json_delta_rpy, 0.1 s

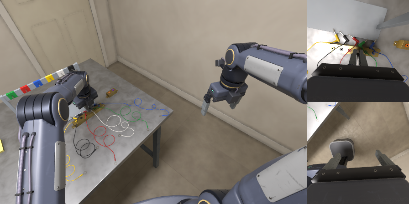R 366 -358 1069, 0 0 -100, 0 -100 0, 110. L 678 162 868, 11 8 -99, 59 -81 0, 8. Camera 50 -22 1540, 65 -17 -74, -26 -97 0

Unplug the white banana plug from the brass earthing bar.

{"left": {"grip": 0.00}}
